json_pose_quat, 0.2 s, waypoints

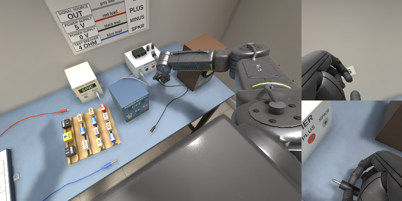R 540 -344 853, 32 45 -83, 1 -88 -47, 1, tips 16 28 91, 17 46 92, 6 38 53, -9 36 47, -18 35 42. L 475 290 1108, 54 -32 -78, -84 -21 -50, 8, tips 14 -25 90, 14 -55 92, 5 -36 62, -8 -34 56, -18 -33 50. Base. Head -32 57. Camera 112 -37 1466, 45 -29 -84, -53 -85 0
{"right": {"position": [0.540, -0.344, 0.853], "rotation": [0.240, -0.957, 0.036, -0.160], "gripper": 0.001, "thumb": [0.016, 0.028, 0.091], "index": [0.017, 0.046, 0.092], "middle": [0.006, 0.038, 0.053], "ring": [-0.009, 0.036, 0.047], "little": [-0.018, 0.035, 0.042]}, "left": {"position": [0.475, 0.290, 1.108], "rotation": [0.065, -0.707, 0.624, -0.326], "gripper": 0.008, "thumb": [0.014, -0.025, 0.090], "index": [0.014, -0.055, 0.092], "middle": [0.005, -0.036, 0.062], "ring": [-0.008, -0.034, 0.056], "little": [-0.018, -0.033, 0.050]}, "base": [0.000, 0.000, 0.000], "head": [-0.561, 1.003]}

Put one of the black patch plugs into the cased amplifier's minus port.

{"right": {"position": [0.551, -0.345, 0.850], "rotation": [0.238, -0.957, 0.042, -0.163], "gripper": 0.000, "thumb": [0.018, 0.039, 0.086], "index": [0.018, 0.035, 0.084], "ring": [-0.009, 0.035, 0.048]}, "left": {"rotation": [0.066, -0.707, 0.624, -0.327], "gripper": 0.009, "thumb": [0.014, -0.024, 0.090], "index": [0.015, -0.055, 0.092], "middle": [0.005, -0.037, 0.062], "little": [-0.017, -0.033, 0.049]}}
